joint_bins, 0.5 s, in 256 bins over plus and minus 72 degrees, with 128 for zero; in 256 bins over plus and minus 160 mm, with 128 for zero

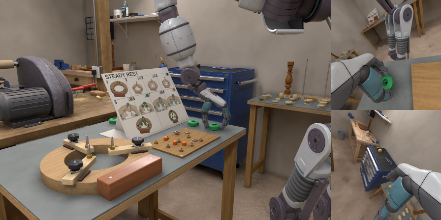R joints 113 22 -60 113 67 -115 78, 599 53 573, 0 0 -100, 100 0 0, 119, tips 21 -14 152, 30 130 154, 6 130 155. L joints -31 123 -25 130 14 16 9, 229 381 22, 1 0 -100, 17 99 1, 46, tips 21 -23 153, 34 -89 154, 9 -90 154. Torso joints 518. Base. Camera -887 663 373, 97 -5 -24, -5 -100 0

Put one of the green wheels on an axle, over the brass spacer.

128 128 128 128 128 128 128 255 128 128 128 128 128 128 128 128 128 134 131 123 131 129 130 128 67 128 128 128 128 128 128 128 128 128 128 128 128 128
